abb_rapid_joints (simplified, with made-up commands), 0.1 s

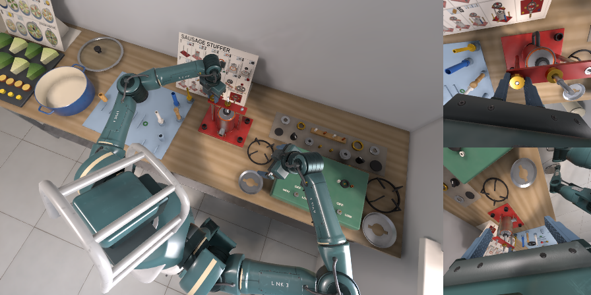R joints 126 57 -112 107 -56 72 -44, 441 -185 326, 10 41 -91, -100 2 -10, 110. L joints 97 29 -92 68 -84 94 -146, 573 186 233, -1 0 -100, -8 -100 0, 30. Torso joints 449. Base. Camera 136 -178 1081, 29 20 -93, 61 -80 2
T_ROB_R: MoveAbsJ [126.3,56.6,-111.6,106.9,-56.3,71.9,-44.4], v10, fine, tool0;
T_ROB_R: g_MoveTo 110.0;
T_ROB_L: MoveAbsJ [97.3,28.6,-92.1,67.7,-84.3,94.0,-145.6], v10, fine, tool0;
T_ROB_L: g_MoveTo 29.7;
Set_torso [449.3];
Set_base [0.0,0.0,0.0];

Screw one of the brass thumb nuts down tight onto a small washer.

T_ROB_L: MoveAbsJ [97.2,29.0,-91.8,68.3,-84.4,93.6,-148.5], v30, fine, tool0;
T_ROB_L: g_MoveTo 0.0;
Set_base [0.0,0.1,0.0];
